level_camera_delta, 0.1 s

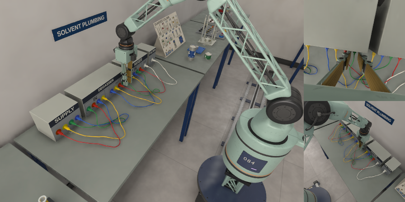R -122 756 1079, 0 100 0, 52 0 86, 30. Camera 1651, 3 65 76, 100 -5 0

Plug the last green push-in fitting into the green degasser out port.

R524482485500500500540
